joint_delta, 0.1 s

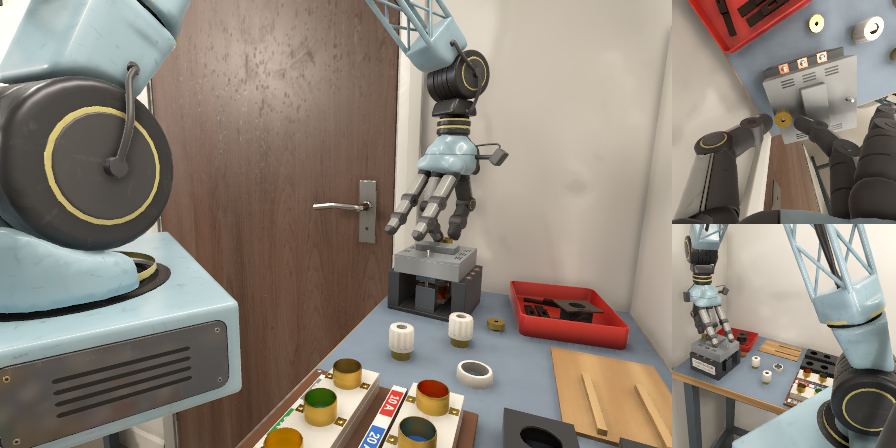R joints -33 26 -31 111 17 49 166, 641 79 136, -3 0 -100, -99 -11 3, 28, tips 0 -27 176, 30 119 162, 0 24 178, -30 120 161. Torso joints 479. Camera 88 -397 264, 53 83 -17, 84 -54 0

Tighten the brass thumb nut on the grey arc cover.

R501500502500499499494497t500502500i500504496m500499500r500505496
